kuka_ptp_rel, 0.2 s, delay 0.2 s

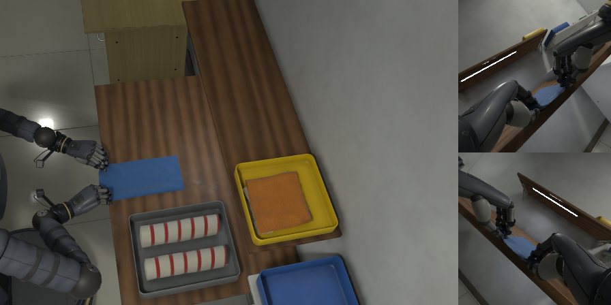R joints 52 19 -125 111 -45 -89 112, 393 38 875, 64 26 -72, 67 27 69, 0, tips 17 41 124, 22 54 126, 3 53 125, -12 47 122, -27 50 109. L joints -27 35 -18 116 7 5 13, 398 146 874, 61 -37 -70, -60 36 -71, 0, tips 13 -44 122, 20 -56 126, 4 -53 125, -13 -49 122, -27 -50 109. Torso joints 776. Base. Camera 431 -783 2424, 23 49 -84, 96 -25 12

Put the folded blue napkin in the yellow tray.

R: PTP_REL {A1 1.18, A2 0.66, A3 1.23, A4 1.84, A5 2.27, A6 0.66, A7 -1.40}
R: SET_index({index_x 0.2, index_y -1.2, index_z -0.4})
R: SET_little({little_x 0.0, little_y -0.9, little_z 0.0})
L: PTP_REL {A1 0.63, A2 0.93, A3 0.17, A4 2.04, A5 0.48, A6 -3.08, A7 0.47}
